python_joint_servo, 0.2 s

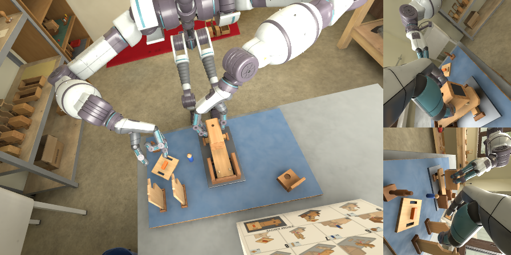R joints 100 66 -53 112 99 -48 -80, 785 -234 150, 76 14 -64, -18 98 0, 32, tips 22 22 154, 22 94 155, 8 54 93. L joints 146 42 -104 115 95 -41 -22, 709 -9 136, 38 1 -93, -2 100 0, 44, tips 21 -23 153, 30 -87 155, 5 -88 155. Torso joints 270. Base. Camera 1094 -40 771, -54 -6 -84, 15 97 -17
right.servo_j([1.737, 1.144, -0.920, 1.953, 1.734, -0.832, -1.402])
right.gripper.move(0.032)
right.move_thumb(0.022, 0.022, 0.154)
right.move_index(0.022, 0.094, 0.155)
right.move_middle(0.008, 0.054, 0.093)
left.servo_j([2.550, 0.735, -1.823, 2.002, 1.656, -0.719, -0.392])
left.gripper.move(0.044)
left.move_thumb(0.021, -0.023, 0.153)
left.move_index(0.030, -0.087, 0.155)
left.move_middle(0.005, -0.088, 0.155)
torso.move(0.270)
base.move(0.000, 0.000, 0.000)

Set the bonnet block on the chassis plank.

left.servo_j([2.541, 0.749, -1.829, 2.020, 1.615, -0.696, -0.385])
left.gripper.move(0.029)
left.move_thumb(0.023, -0.053, 0.145)
left.move_index(0.029, -0.067, 0.150)
left.move_middle(0.006, -0.077, 0.152)
